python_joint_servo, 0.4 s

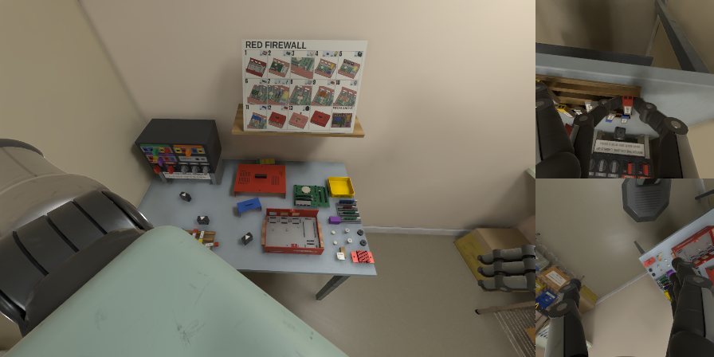R joints 152 53 -126 131 -81 37 70, 384 -271 1329, 0 0 -100, 0 100 0, 126, tips 0 -75 145, 23 74 147, 0 74 147, -23 74 147. L joints -7 86 -106 113 59 -31 7, 102 519 892, 44 24 -87, -54 84 -4, 14, tips 0 21 146, 23 -103 129, 0 -11 147, -23 -102 129. Torso joints 933. Base. Camera 116 43 1656, 54 36 -76, 56 -83 0
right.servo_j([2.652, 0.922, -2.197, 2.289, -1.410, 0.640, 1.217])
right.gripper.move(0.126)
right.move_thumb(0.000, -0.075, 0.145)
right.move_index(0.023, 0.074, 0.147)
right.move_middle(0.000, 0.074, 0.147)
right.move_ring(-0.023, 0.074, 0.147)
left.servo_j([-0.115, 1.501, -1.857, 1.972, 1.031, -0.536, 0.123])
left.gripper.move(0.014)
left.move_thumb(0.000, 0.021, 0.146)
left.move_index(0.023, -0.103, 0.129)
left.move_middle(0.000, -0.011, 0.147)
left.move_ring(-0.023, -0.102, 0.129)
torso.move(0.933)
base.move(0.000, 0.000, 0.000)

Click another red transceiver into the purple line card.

left.servo_j([-0.120, 1.532, -1.858, 2.005, 1.037, -0.531, 0.112])
left.gripper.move(0.000)
left.move_thumb(0.000, 0.014, 0.143)
left.move_index(0.023, -0.100, 0.131)
left.move_middle(0.000, -0.001, 0.143)
left.move_ring(-0.023, -0.099, 0.132)
